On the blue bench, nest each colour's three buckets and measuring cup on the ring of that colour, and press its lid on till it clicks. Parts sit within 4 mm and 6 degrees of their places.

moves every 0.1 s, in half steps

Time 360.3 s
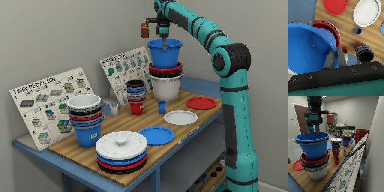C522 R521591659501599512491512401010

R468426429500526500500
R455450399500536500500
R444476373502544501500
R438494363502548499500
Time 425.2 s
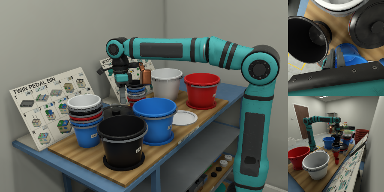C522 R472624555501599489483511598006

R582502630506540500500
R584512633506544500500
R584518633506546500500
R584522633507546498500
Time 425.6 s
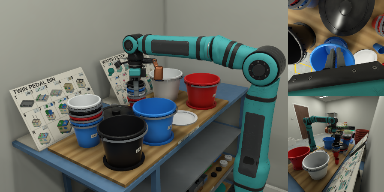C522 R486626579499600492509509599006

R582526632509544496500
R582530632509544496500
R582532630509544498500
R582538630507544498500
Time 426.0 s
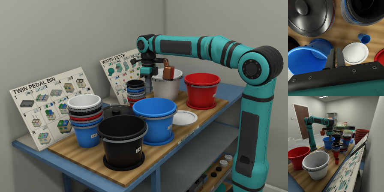C522 R499632603498600496535505593006

R581544628507544496500
R578550623505542495500
R567554603505532495500
R552556581505522497500
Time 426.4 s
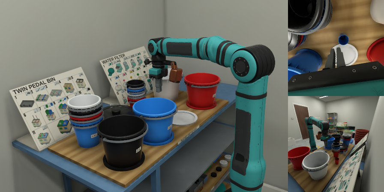C522 R512641623499600499556502583006

R534550549
R518538526502506499500
R506522508
R502508501
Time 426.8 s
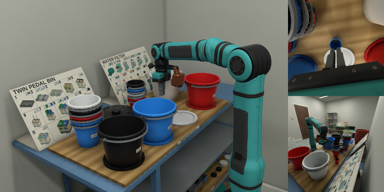C522 R515647629500600500559500581006

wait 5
R499498498
hold
R499498498
hold
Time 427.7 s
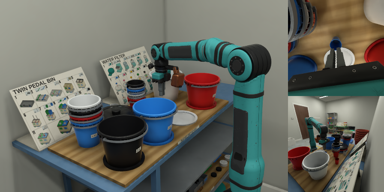C522 R515647628500600500559500581006

hold
R501508498
R501520496500502500500
R501540496
R501552498
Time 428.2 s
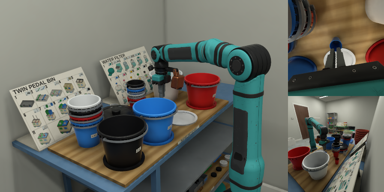C522 R515651628500600500560500580006

R501554498
R501548498
R501532498
R501520498
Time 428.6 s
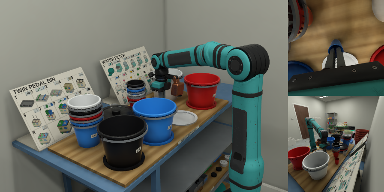C522 R515660628500600500560500580006

R501508498
R501502498500500500509
hold
R501498498500498500500
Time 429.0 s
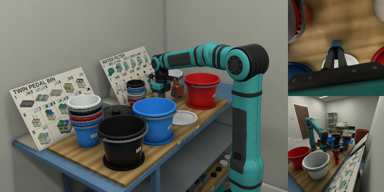C522 R515661628500600500560500580012

hold
hold
hold
R500486500502496501500
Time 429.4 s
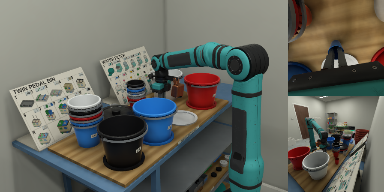C522 R515661628500600500559500581012

R499472504502492501500
R492458521500474500500
R484454541500456500500
R478464556500446500500
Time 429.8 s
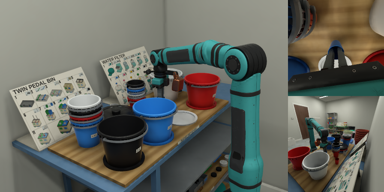C522 R513655632500600500547500588012

R478478558500450500500
R483492545500464500500
R490502530500480500500
R496502514502492501500
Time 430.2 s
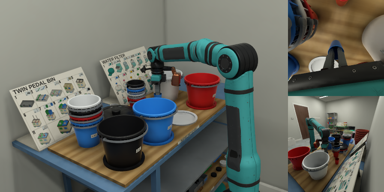C522 R510654641500600499524501597012

hold
hold
hold
hold
R501510496
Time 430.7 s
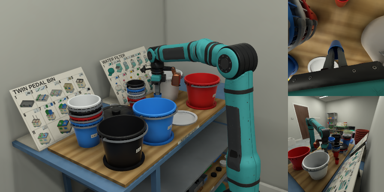C522 R510654641500600500523500597012

R501520496501500498500
R501530498
R501532498
R501528498
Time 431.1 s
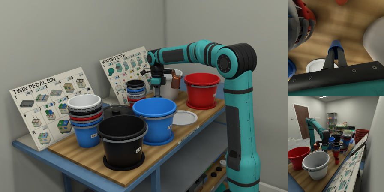C522 R510658641501600500523500597012

R501518496
R501508498500500500500
hold
hold
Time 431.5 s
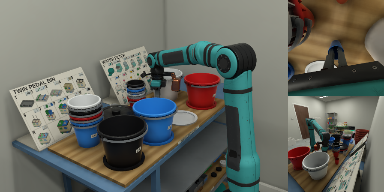C522 R510661641501600500523500597012

R501500498500500500495
hold
hold
R501496498500500500504
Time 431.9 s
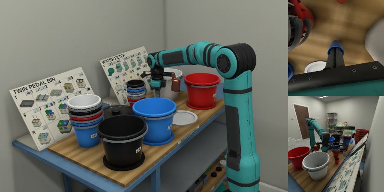C522 R510662641501600500523500597004

hold
hold
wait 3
R501484498
R501468498500498500500
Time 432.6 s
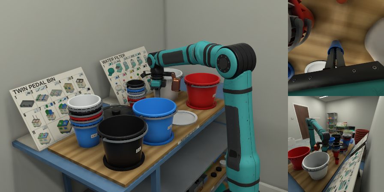C522 R510661641501600500523500597005

R500438500500490500500
R499414504500478500500
R496406514498454499500
R494410523496434501525
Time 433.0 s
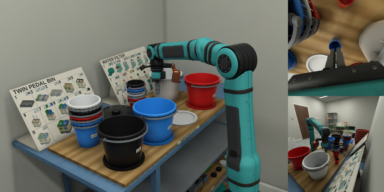C522 R510648642501600500511500599005

R490422535494420500500
R490432543494416500500
R488440551494416498500
R488448557494416498500
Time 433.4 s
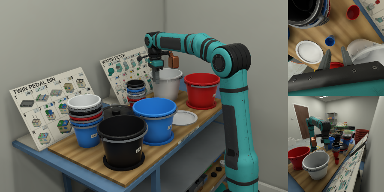C522 R508636650502600496462504592030

R487456563497416497500
R486462567497416497500
R485466570497416497500
R486470573497416497500
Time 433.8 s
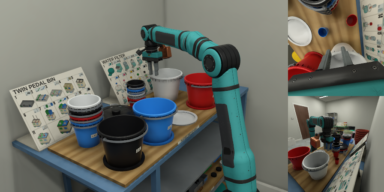C522 R505628662506600496421508561030

R486474575497416495500
R486478575499418496500
R484486572499430496500
R486494567501448498500
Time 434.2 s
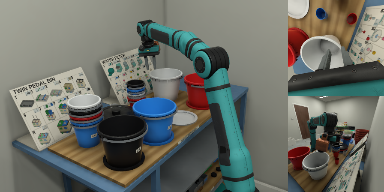C522 R502625676510599498402511515030

R491504549501468498500
R494510529501484498500
R497508510
hold
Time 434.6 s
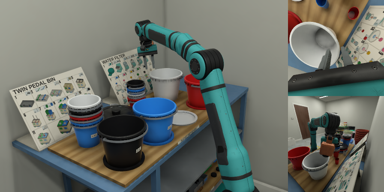C522 R501626683512599500401512500030

hold
hold
R501498498
R501500498
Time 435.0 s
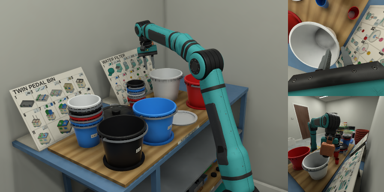C522 R501627683512599500401512501030

R501514498
R501530498500502500500
R501548498
R501558498
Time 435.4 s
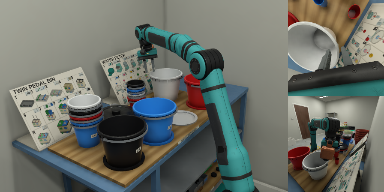C522 R501632683512599500401512501030

R501550496
R501534496
R501516496
R501506496502500501477
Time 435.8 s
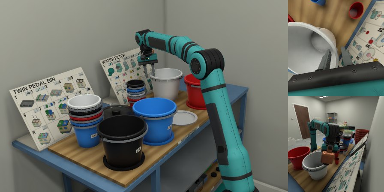C522 R501639683512599499401512501030

hold
R499496498500498500500
hold
hold
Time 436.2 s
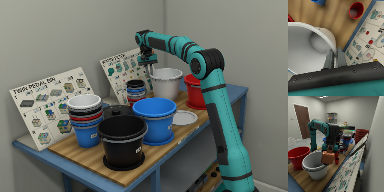C522 R501640683512599500401512501011

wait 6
R501494496
hold
hold
hold
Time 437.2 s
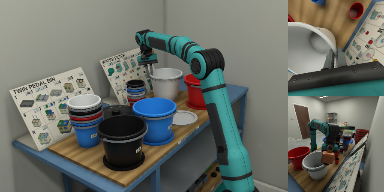C522 R501639683512599500401512501011

hold
R501480498
R502460499502502501500
R502422499502508501500
R505392497500516500500
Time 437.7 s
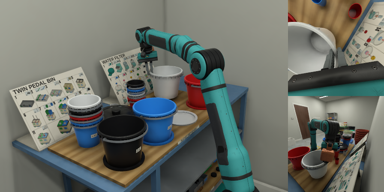C522 R501634683511599500401511502011

R507366496500530500500
R512356493501542498500
R522356479501554498500
R531364463500558500500
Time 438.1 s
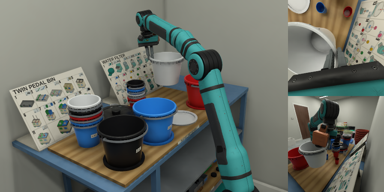C522 R503610682511599498404511525011

R540382438502562501500
R549398418502562501500
R555424399502562501500
R560446388500562500500
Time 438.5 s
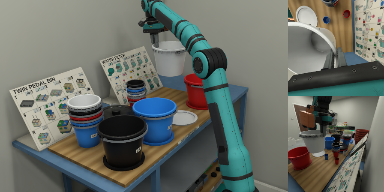C522 R511591670508600495420510560011

R561474382498562499500
R564496381496560499500
R565526383494560498500
R566554389495560496500
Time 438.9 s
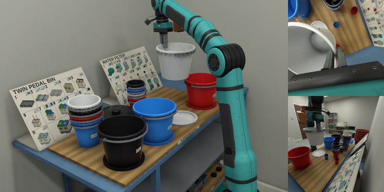C522 R522590649505599491449511585011

R563584405497560497500
R561606421499558498500
R556624441498554499500
R547632457498548499500
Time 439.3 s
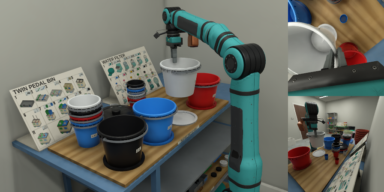C522 R533608635502599488483512598011

R535622472498536499500
R523604484499524498500
R513574489499514498500
R506548493
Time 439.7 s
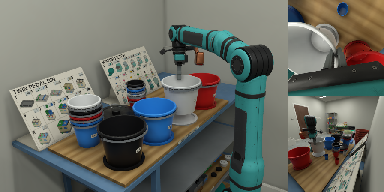C522 R538628632500599487501513599011

R502522494500502500500
R501506496
hold
hold
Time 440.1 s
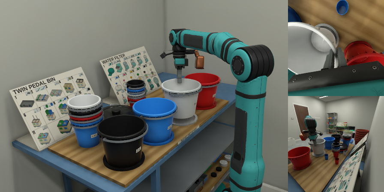C522 R538632631500599488502512599011

hold
R500508500
R499520502
R498532501
R498534499
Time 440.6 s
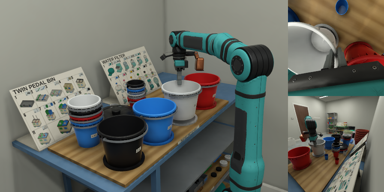C522 R538635632500599487502513599011

R501528498
R501518496
R501508496
hold
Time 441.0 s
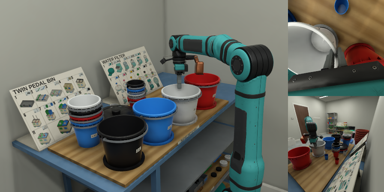C522 R538640632500599488502512599011

hold
R501498498500500500519
hold
hold
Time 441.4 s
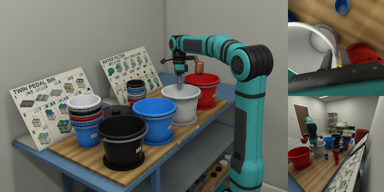C522 R538640632500599487502513599024

hold
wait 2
R501482498
R499464496
R494444492
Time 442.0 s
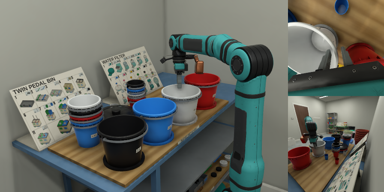C522 R538638632500599487502513599030

R481434485500498500500
R453436466500494500500
R424444446500486500540
R398454426502474501540
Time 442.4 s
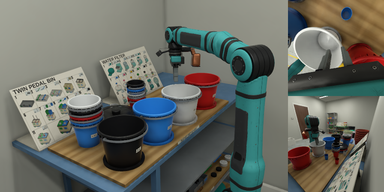C522 R531627627500599488498512599036

R384462416504464501540
R379468413504456501528
R375472412504450501500
R373476411503448503500
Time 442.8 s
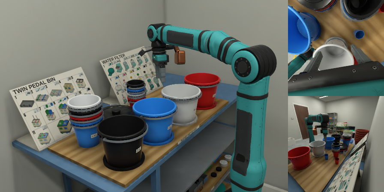C522 R510621613504599491474510596086

R374480409503448505500
R374482409503448505500
R373484411505448505500
R371484411505448505500
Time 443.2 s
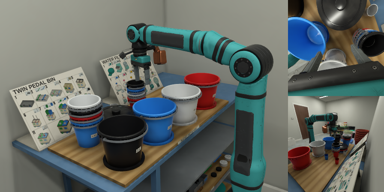C522 R491618599505600494449508585086

R371486411503448505500
R371486411501448504500
R371488411501448504500
R371486411502448507500
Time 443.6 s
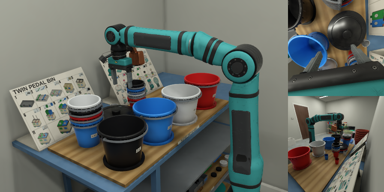C522 R465616581504600498422504562086

R371488411502448507500
R371488411500452506500
R374490414500456506500
R389492422499468504500
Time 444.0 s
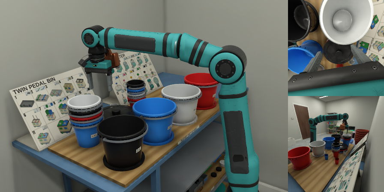C522 R445614567502600500408502539086

R408496433499478504500
R434498453
R458502470
R481500486499498502500
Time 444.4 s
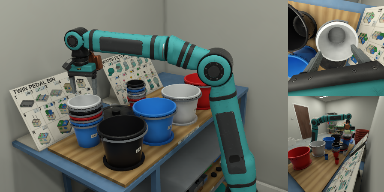C522 R429613556501600500404500527086

hold
hold
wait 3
R504498501
R505498504
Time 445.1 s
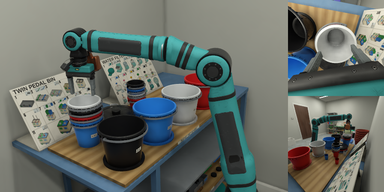C522 R428614555500600500404500526086

hold
R503498503
hold
hold
R504512501500502500500
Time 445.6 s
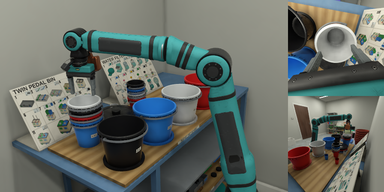C522 R428614556500600500404500526086

R504530501
R504548501
R504556499
R502546499
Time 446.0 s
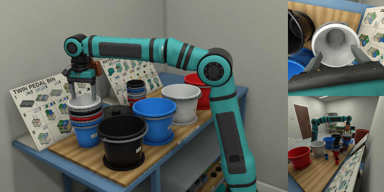C522 R428621556500600500404500527086

R502532499
R502516501
R504504501500500500521
hold
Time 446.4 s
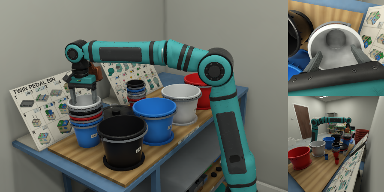C522 R428626556500600500404500527086

R502498501500498500500
R502498501
hold
hold
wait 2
